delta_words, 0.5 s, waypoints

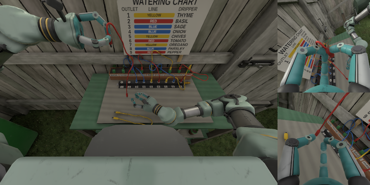R -13 499 343, -72 20 67, 68 1 73, 17, tips 0 -34 147, 8 3 147, -6 3 146. L -94 134 346, 96 15 22, 21 6 -98, 7, tips 0 24 131, 5 1 131, -5 1 131. Base. Head 0 53. Camera 632, 0 80 60, 100 0 0

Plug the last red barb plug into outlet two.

R left 25 down 12 away 13 ccw 1 close 1t500500500i499501500m501500499 L near 1 open 13t500487493i476510475m524510476 B500500500 E500500
